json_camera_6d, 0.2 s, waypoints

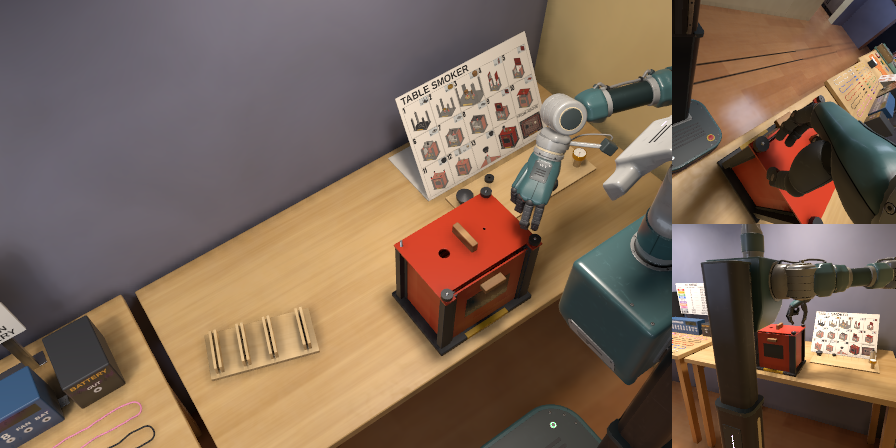R 417 -18 1432, 9 59 81, -51 72 -47, 36, tips 15 21 124, 24 72 125, 6 72 125, -10 41 65, -21 38 58. Base. Camera 1477, -9 -58 -81
{"arm": {"position": [0.417, -0.018, 1.432], "rotation": [0.853, 0.374, -0.363, -0.514, 0.719, -0.468], "gripper": 0.036, "thumb": [0.015, 0.021, 0.124], "index": [0.024, 0.072, 0.125], "middle": [0.006, 0.072, 0.125], "ring": [-0.010, 0.041, 0.065], "little": [-0.021, 0.038, 0.058]}, "base": [0.000, 0.000, 0.000]}

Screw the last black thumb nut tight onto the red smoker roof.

{"arm": {"position": [0.414, -0.052, 1.456], "rotation": [0.656, 0.574, -0.490, -0.750, 0.569, -0.337], "gripper": 0.036, "thumb": [0.016, 0.021, 0.124], "index": [0.024, 0.072, 0.125], "middle": [0.006, 0.071, 0.125], "ring": [-0.010, 0.041, 0.065], "little": [-0.021, 0.039, 0.059]}, "base": [0.000, 0.000, 0.000]}
